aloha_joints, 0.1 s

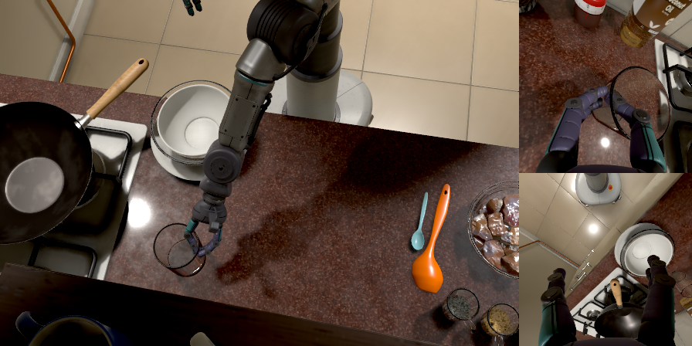R joints 141 -10 47 76 -23 -71 -38, 323 41 263, 0 0 -100, 0 100 0, 83, tips 0 -50 96, 8 49 97, -8 49 97. L joints 98 14 -13 50 123 5 10, 530 385 80, 63 38 -67, 71 -64 31, 0, tips 0 5 96, 8 -2 97, -8 -6 96. Torso joints 415. Camera 531 677 1034, -16 -34 -93, -83 56 -6
[1.706, 0.243, -0.224, 0.866, 2.148, 0.081, 0.172, 0.00, 0.000, 0.005, 0.096, 0.008, -0.002, 0.097, -0.008, -0.006, 0.096, 2.458, -0.179, 0.819, 1.325, -0.400, -1.233, -0.668, 1.00, 0.000, -0.050, 0.096, 0.008, 0.049, 0.097, -0.008, 0.049, 0.097, 0.415]

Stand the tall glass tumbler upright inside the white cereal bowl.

[1.771, 0.238, -0.232, 0.928, 2.137, 0.082, 0.171, 0.00, 0.000, -0.024, 0.064, 0.008, 0.025, 0.073, -0.008, 0.024, 0.075, 2.459, -0.178, 0.820, 1.328, -0.400, -1.232, -0.668, 1.00, 0.000, -0.050, 0.096, 0.008, 0.049, 0.097, -0.008, 0.049, 0.097, 0.415]
